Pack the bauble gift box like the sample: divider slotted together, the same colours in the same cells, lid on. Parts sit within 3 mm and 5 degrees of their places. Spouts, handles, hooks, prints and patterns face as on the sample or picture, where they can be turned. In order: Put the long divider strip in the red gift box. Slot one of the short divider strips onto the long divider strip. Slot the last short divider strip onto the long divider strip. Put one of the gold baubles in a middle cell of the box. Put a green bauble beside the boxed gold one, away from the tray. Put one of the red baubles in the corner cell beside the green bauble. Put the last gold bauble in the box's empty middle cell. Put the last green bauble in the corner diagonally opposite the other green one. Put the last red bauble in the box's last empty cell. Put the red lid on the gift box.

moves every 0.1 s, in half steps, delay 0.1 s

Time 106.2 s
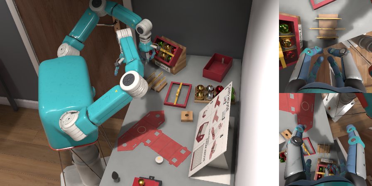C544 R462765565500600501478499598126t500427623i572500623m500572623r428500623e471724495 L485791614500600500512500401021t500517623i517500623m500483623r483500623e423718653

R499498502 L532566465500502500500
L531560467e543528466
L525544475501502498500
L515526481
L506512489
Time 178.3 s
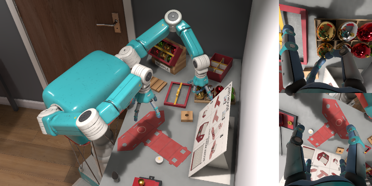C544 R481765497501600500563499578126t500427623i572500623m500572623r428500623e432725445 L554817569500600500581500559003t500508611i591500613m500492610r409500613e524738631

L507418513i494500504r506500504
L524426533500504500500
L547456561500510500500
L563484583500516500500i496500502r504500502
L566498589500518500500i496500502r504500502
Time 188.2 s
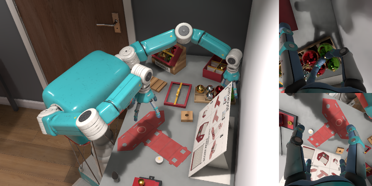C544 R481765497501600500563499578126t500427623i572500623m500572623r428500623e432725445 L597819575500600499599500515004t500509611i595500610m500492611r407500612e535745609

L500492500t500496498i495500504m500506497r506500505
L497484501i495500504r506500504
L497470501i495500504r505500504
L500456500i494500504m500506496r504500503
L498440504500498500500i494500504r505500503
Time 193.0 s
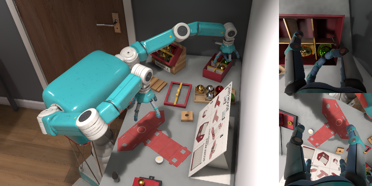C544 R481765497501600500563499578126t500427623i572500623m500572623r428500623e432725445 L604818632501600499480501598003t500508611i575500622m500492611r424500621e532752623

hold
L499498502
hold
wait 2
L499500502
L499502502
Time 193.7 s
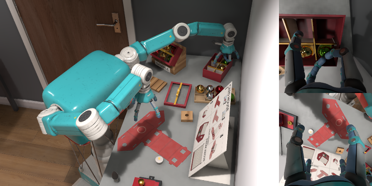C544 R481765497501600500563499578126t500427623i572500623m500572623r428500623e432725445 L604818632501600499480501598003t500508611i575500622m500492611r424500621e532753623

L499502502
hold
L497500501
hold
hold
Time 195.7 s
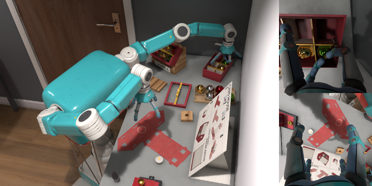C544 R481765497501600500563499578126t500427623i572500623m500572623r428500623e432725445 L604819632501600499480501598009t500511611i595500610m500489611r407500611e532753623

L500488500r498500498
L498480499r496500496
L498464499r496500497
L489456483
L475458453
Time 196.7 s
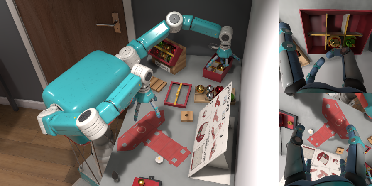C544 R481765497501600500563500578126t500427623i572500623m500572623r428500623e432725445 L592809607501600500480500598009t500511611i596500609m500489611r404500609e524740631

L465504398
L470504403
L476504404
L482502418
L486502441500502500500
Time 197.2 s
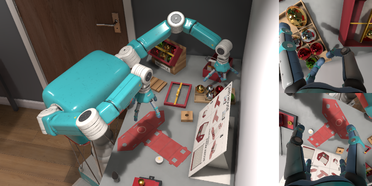C544 R481765497501600500563500578126t500427623i572500623m500572623r428500623e432725445 L585811583500600500480500598009t500511611i596500609m500489611r404500608e527737625

L491500466
L496498487
hold
hold
hold
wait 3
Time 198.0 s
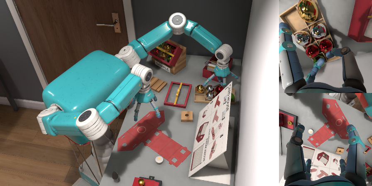C544 R481765497501600500563499578126t500427623i572500623m500572623r428500623e432725445 L584811577500600500481500598009t500511611i596500609m500489611r404500608e529737621

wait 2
L499510502t500502500m500498500
L499524502
L499528502
L499524502
L497518501
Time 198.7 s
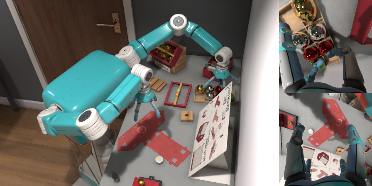C544 R481765497501600500563499578126t500427623i572500623m500572623r428500623e432725445 L584817577500600500481500598013t500513611i596500609m500487611r404500608e530739620

L497514501
L500506500
L500500500
hold
hold
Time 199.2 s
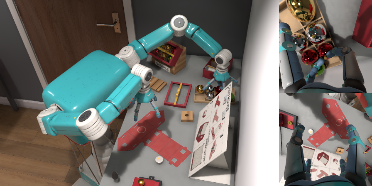C544 R481765497501600500563499578126t500427623i572500623m500572623r428500623e432725445 L584820577500600500481500598013t500513611i596500609m500487611r404500608e530739620

Lt500495500m500505500
hold
Lm500505500
Lt500496501m500505500
Lt500499499m500502498
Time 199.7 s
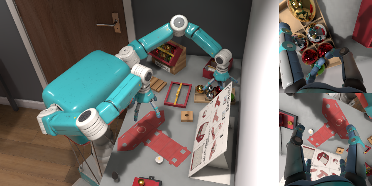C544 R481765497501600500563499578126t500427623i572500623m500572623r428500623e432725445 L584819577500600500481500598004t500509611i596500609m500491611r404500608e530739620

Lt500498498i497500503m500505496r503500503
Lt500497497i495500504m500506495r505500504
Li495500504m500507496r505500504
L499494502i495500504r505500504
L499484502i495500504m500506497r505500504
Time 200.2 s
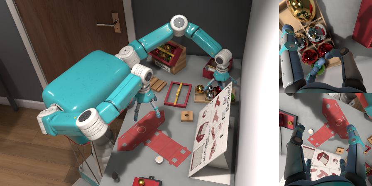C544 R481765497501600500563499578126t500427623i572500623m500572623r428500623e432725445 L584819577500600500481500598003t500508610i591500613m500492610r408500612e530739620

L499470502t500496498i495500504r505500504
L497456501i494500504r506500504
L498440504i494500504m500506496r506500504e488478505
L500420509
L502424535t500496497i496500502r504500502
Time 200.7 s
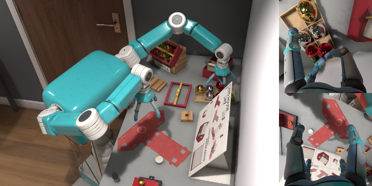C544 R481765497501600500563500578126t500427623i572500623m500572623r428500623e432725445 L584808578500600500481500598003t500508611i584500618m500492611r416500618e528736621

L507454573
L511482600
L513496608i497500502r504500502
L511502608
L511504608
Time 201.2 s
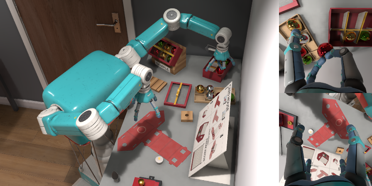C544 R481765497501600500563499578126t500427623i572500623m500572623r428500623e432725445 L587800600500600500481500598003t500508611i580500620m500492611r420500620e522737632

L511504608
L511504608i501500499r502500501
L511502605502500501500
L511502600
L509502586i499500500
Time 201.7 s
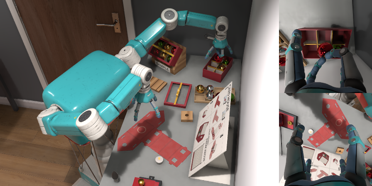C544 R481765497501600500563499578126t500427623i572500623m500572623r428500623e432725445 L591802631500600500481500598003t500508611i579500620m500492611r423500622e519741639

L505502564
L503500538i497500501r501500500
hold
hold
hold
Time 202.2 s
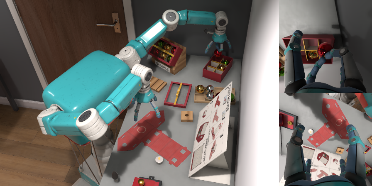C544 R481765497501600500563499578126t500427623i572500623m500572623r428500623e432725445 L592803640500600500481500598003t500508611i576500621m500492611r425500622e519742638

hold
hold
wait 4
L502514501
L502534501
L502552501
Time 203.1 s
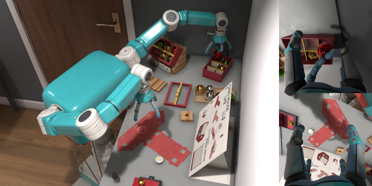C544 R481765497501600500563499578126t500427623i572500623m500572623r428500623e432725445 L592805640500600500481500598003t500508611i576500621m500492611r424500622e520742638

L499558502
L499548502
L499532502
L497514501
L497502501
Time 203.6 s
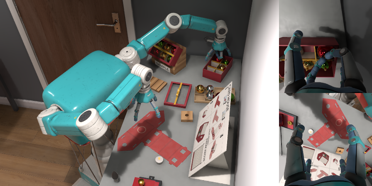C544 R481765497501600500563499578126t500427623i572500623m500572623r428500623e432725445 L593818640500600500481500598003t500508611i576500621m500492611r424500622e522745636

hold
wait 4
L500500500
L498504499
L497504501
hold
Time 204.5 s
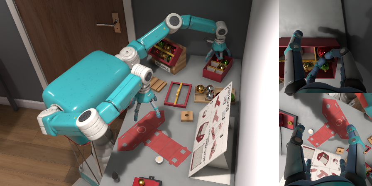C544 R481765497501600500563499578126t500427623i572500623m500572623r428500623e432725445 L592819640500600500481500598003t500508611i576500621m500492611r424500622e522745636

L499498502
hold
hold
Li499500500m500504497
Lt500499499i499500500m500502499
Lt500501500i501500500m500499500
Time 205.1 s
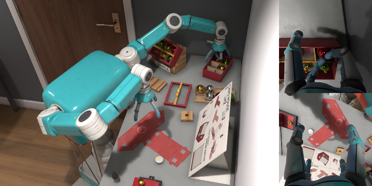C544 R481765497501600500563499578126t500427623i572500623m500572623r428500623e432725445 L592819640500600500481500598003t500508611i576500621m500492611r424500622e522746636

Lt500503500i501500500m500498500
Lt500503500m500497500
hold
Li504500498r495500498
Li511500494r489500494
hold
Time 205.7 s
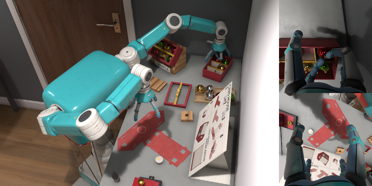C544 R481765497501600500563499578126t500427623i572500623m500572623r428500623e432725445 L592819640500600500481500598009t500511611i577500621m500489611r424500621e522746636

Li511500493r489500493
Li509500493r490500493
Li508500494r491500494
L499494502i506500495r493500495
L499492502i504500497
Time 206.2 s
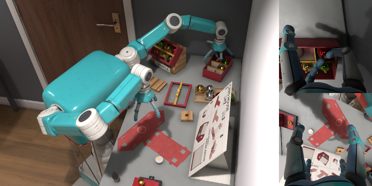C544 R481765497501600500563499578126t500427623i572500623m500572623r428500623e432725445 L592819640500600500481500598010t500511611i592500612m500488612r408500612e522746636

L498490499r498500498
L498484499
L496472495i501500499r499500499
L488464485500502500500r497500498
L473468457500508500500
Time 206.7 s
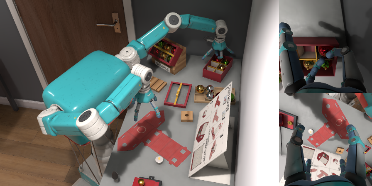C544 R481765497501600500563500578126t500427623i572500623m500572623r428500623e432725445 L592816640500600500481500598010t500511611i596500609m500488612r406500610e521744637

L459476431500516500500r498500498
L452486419500528500500
L451496418500534500500
L450500419500538500500
L449500417500538500500
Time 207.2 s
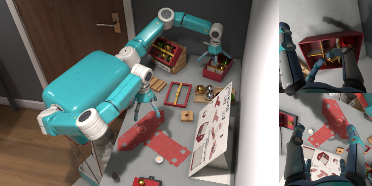C544 R481765497501600500563500578126t500427623i572500623m500572623r428500623e432725445 L582811622500600501500499600010t500511611i596500608m500488612r404500608e513742645

L449498417499538502500
L451498418497538501500
L451500418497538501500
L451500418500538500500
L451500420500538500500
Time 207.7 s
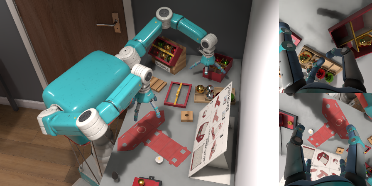C544 R481765497501600500563500578126t500427623i572500623m500572623r428500623e432725445 L568811600500600500536500593010t500511611i596500608m500488612r404500608e512741646

L456498425499534502500
L464498443499526502500
L476498460500518500500
L487498482498510499500
L496498495
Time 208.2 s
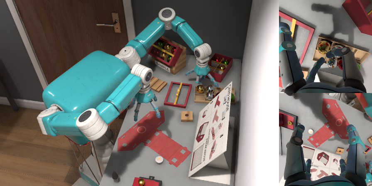C544 R481765497501600500563500578126t500427623i572500623m500572623r428500623e432725445 L557812582500600500560500580010t500511611i596500608m500488612r404500608e516740641

hold
hold
hold
hold
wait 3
L497510501t500502500m500498499
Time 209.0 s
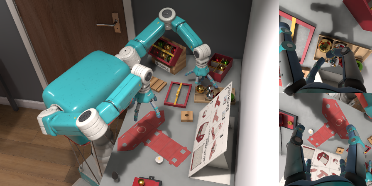C544 R481765497501600500563499578126t500427623i572500623m500572623r428500623e432725445 L557812582500600500561500579010t500511611i596500608m500488612r404500608e516740641

L496522503
L496528503m500498500
L497526501
L497520501
L499514502
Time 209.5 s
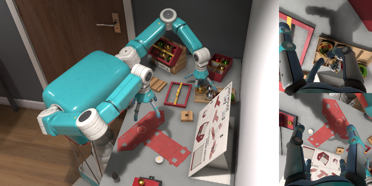C544 R481765497501600500563499578126t500427623i572500623m500572623r428500623e432725445 L556818582500600500561500579013t500513611i596500608m500487611r404500608e517741640

L499506502
hold
hold
Lt500495500m500505500
hold
Lm500505500
